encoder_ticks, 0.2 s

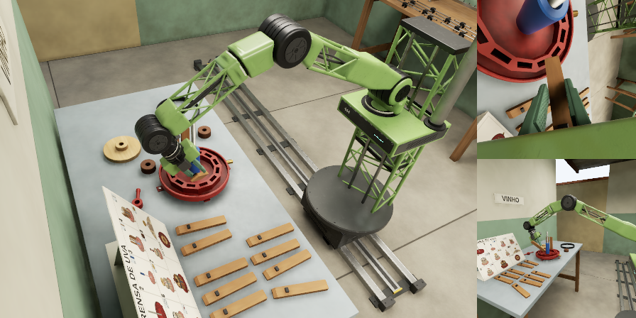R joints -4 59 62 7 92 -87, 959 87 937, -54 9 -84, -84 0 54, 29. Torso joints 638. Base. Camera 1268 846 1819, -37 -61 -70, -89 45 7
2006,2717,2756,2128,3090,1064,29,638,0,0,2048

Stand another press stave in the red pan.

2034,2730,2712,2142,3098,869,15,638,0,0,2048
